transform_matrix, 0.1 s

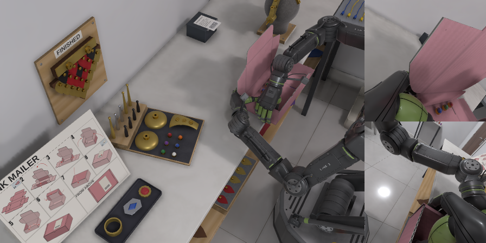R 391 96 25, -13 1 -99, 8 100 0, 47, tips 16 9 124, 21 71 125, 4 71 125, -12 71 122, -28 71 109. L 506 57 60, -29 -92 -26, -96 25 15, 78, tips 24 4 121, 21 -89 125, 4 -89 125, -13 -90 122, -27 -90 109. Base. Camera 147 1163 1262, 34 -54 -77, -85 -53 0
right matrix: -0.989 0.075 -0.131 0.391 0.075 0.997 0.008 0.096 0.131 -0.002 -0.991 0.025; gripper: 0.047; thumb: 0.016 0.009 0.124; index: 0.021 0.071 0.125; middle: 0.004 0.071 0.125; ring: -0.012 0.071 0.122; little: -0.028 0.071 0.109
left matrix: 0.070 -0.956 -0.286 0.506 -0.293 0.254 -0.922 0.057 0.954 0.148 -0.263 0.060; gripper: 0.078; thumb: 0.024 0.004 0.121; index: 0.021 -0.089 0.125; middle: 0.004 -0.089 0.125; ring: -0.013 -0.090 0.122; little: -0.027 -0.090 0.109
base: 0.000 0.000 0.000

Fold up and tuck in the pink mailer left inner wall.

right matrix: -0.989 0.075 -0.130 0.391 0.075 0.997 0.008 0.096 0.131 -0.002 -0.991 0.025; gripper: 0.042; thumb: 0.015 0.010 0.124; index: 0.021 0.067 0.125; middle: 0.004 0.066 0.125; ring: -0.012 0.065 0.122; little: -0.028 0.066 0.109
left matrix: 0.053 -0.958 -0.282 0.504 -0.286 0.256 -0.923 0.058 0.957 0.129 -0.260 0.052; gripper: 0.081; thumb: 0.011 0.006 0.120; little: -0.027 -0.092 0.109
